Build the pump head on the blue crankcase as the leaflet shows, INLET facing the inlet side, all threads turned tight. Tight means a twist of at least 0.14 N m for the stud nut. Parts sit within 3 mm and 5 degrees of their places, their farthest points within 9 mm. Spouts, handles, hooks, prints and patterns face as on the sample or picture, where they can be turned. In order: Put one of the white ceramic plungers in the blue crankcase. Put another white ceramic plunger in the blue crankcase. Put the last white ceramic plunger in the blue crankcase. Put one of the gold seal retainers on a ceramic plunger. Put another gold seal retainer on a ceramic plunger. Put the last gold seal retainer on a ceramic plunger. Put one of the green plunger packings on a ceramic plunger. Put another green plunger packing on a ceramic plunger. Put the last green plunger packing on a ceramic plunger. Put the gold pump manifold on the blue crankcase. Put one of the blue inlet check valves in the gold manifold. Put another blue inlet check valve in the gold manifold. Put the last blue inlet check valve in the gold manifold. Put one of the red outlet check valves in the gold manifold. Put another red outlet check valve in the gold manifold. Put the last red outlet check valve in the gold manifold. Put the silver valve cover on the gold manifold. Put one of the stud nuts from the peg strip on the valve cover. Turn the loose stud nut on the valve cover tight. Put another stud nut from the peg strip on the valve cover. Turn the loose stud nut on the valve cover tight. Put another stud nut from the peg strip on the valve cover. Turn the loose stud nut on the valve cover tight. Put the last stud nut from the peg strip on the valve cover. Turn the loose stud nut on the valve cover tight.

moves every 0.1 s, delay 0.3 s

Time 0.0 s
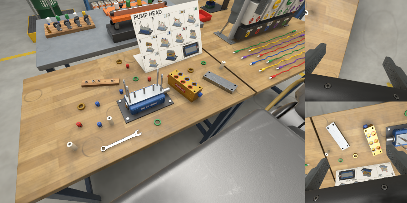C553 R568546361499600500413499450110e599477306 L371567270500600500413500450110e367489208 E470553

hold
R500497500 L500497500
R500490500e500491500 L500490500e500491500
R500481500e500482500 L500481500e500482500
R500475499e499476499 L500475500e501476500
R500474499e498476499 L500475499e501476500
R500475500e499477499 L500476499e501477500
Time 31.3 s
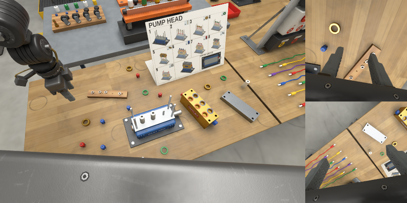C560 R630544304499600500400499505110e626475241 L418619324500600500466500594048e367526301 E503560

R505508487503493508500e512510480
R504510485504491509500e515514477
R503512485506490511500e518519475
R501515485507488512500e519523474
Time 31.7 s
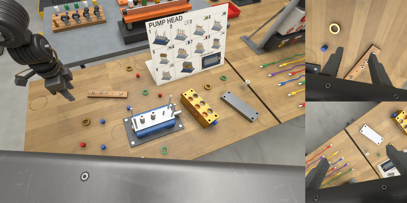C560 R631545302493600502400493500110e629478237 L418618324500600500466500594048e367526301 E503560

R498518485508486514500e521527474
R494520487510483515500e522532475
R490522489512481516500e523537477
R485523491514479517500e523542480
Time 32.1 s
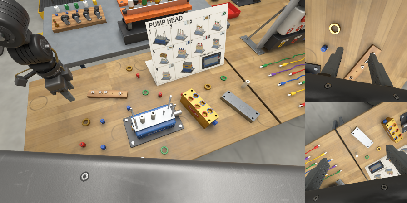C560 R633550296478597508403479485110e636485227 L418618324500600500466500594048e367526301 E503560

R478523494515477518500e522545485
R473522497517475518500
R468521502520474518500
R465522506521474517500e520554503
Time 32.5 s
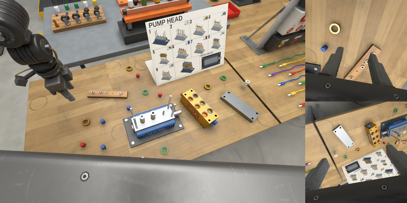C560 R629559291454587514418464456110e646500217 L418619324500600500466500594048e367526301 E503560

R467528512519478514500e517555516
R474539520514485509500e514554525
R478551527509490504500e511549533
R479555529505493500500e508543538
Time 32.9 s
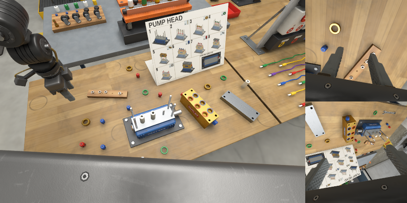C560 R616568291428568514450464421110e654520215 L418618324500600500466500594048e367526301 E503560

R476555528504492496500
R473553527504490493500
R473549525504489491500e496523549 Le500501500
R473545524504487489500e493514552
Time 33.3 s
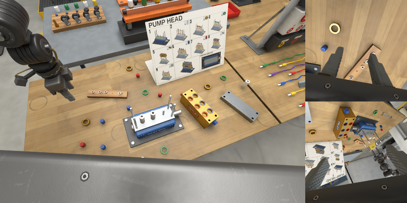C560 R606587301421560510468473409110e658541227 L418618324500600500466500594048e366526301 E503560

R475541523506486486500e491505552
R479538520506485484500e488501550
R485533518506485483500e486495548
R492527518506485482500e484489546
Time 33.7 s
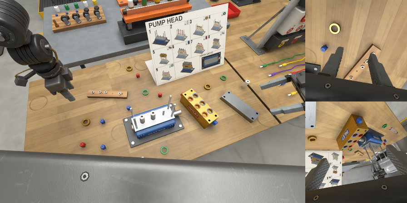C560 R595607311427568502480481404110e657551248 L418618324500600501466500594048e366526301 E503560

R498522517506485481500e483485543
R504517517506486481500e483482538
R508512516506487481500e483479533
R511508516506488482500e482479529
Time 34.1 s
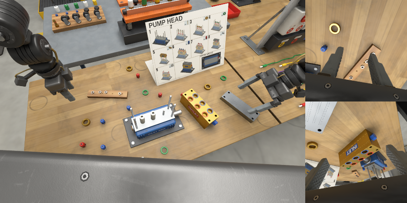C560 R589621319445583494499492400110e652550268 L418619324500600501466500594048e366526301 E503560

R515505515506489483500e483480524
R517502515506490484500e483478521
R517499514505491485500e486480517
R515497512504493487500e487483514
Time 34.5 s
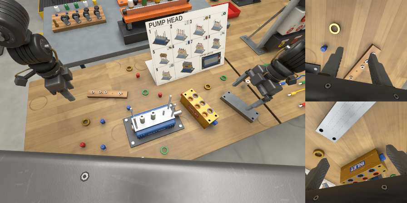C560 R591627326470595493517498401110e644542282 L418618324500600500466500594048e367526301 E503560

R513496510503494489500e489485511
R511497507502496492500e492487507
R508497505502497494500
hold
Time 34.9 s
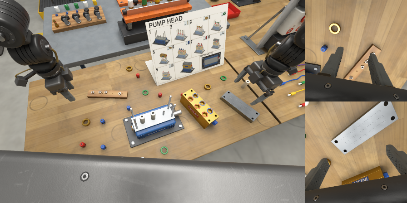C560 R598627332491600498530500405110e639534289 L418619324500600500466500594048e367526301 E503560

R501499501
hold
R500500500
hold
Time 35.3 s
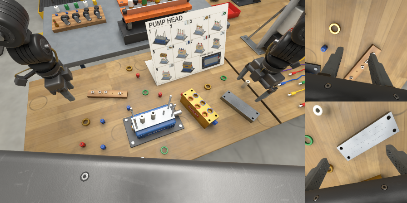C560 R601625335500600500534500406110e636530291 L418618324500600500466500594048e367526301 E503560

hold
R502498501
R504495504
R510496513
R517499524500500500460
R523506531500500500460
R526512535500500500460
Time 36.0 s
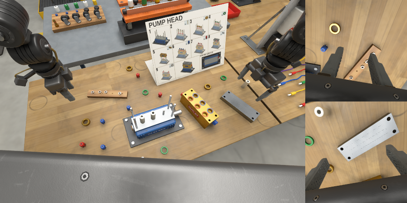C560 R602624335500600500534500406110e636530291 L418618324500600500466500594048e366526301 E503560

R525516533500500499460
R522517528501500499460
R515515520501500500460e492516511
R509513512501500500471
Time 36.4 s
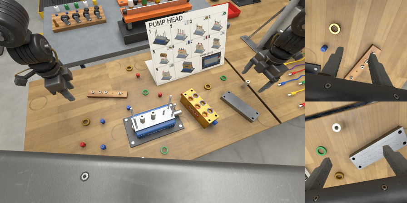C560 R611626347499600500534500406092e633532295 L418618324500600501466500594048e367526301 E503560

R504509505
hold
hold
hold
